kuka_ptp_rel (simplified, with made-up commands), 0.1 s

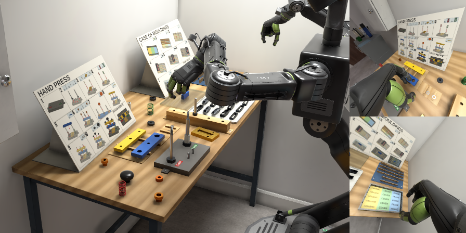R joints 118 98 -86 129 79 -93 48, 343 -420 231, 0 1 -100, 94 -34 0, 27, tips 15 18 125, 15 76 126, 7 44 74, -10 40 66, -21 39 60. L joints 96 52 -84 118 60 -107 124, 493 251 185, 23 -15 -96, -49 -87 2, 31, tips 16 -24 124, 24 -69 125, 6 -70 125, -10 -40 66, -21 -39 59. Torso joints 342. Base. Camera -164 1642 828, 39 -81 -43, -90 -44 2

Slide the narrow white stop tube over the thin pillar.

R: PTP_REL {A1 -0.01, A2 -0.45, A3 0.02, A4 0.12, A5 -0.05, A6 -0.22, A7 0.47}
R: GRIP(27.0)
L: PTP_REL {A1 -0.13, A2 0.32, A3 -0.02, A4 -0.14, A5 -0.09, A6 0.37, A7 -0.30}
L: GRIP(30.9)
SET_base({forward 8.3, left 8.2, turn_left -0.01})
